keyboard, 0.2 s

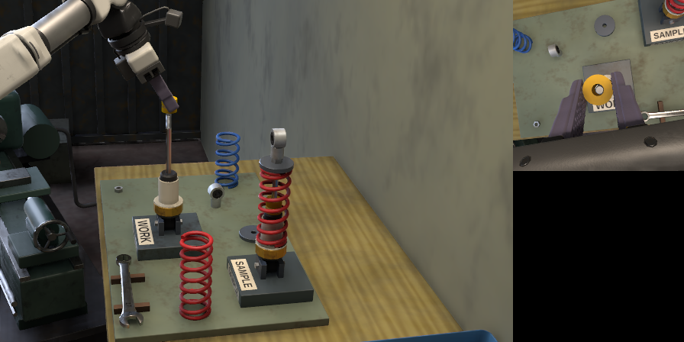R -133 488 1312, 48 87 14, 28 0 -96, 27. Base. Camera 798, 2 43 90, 100 -5 0

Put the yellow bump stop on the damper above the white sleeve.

> a1 f5 w1 x10
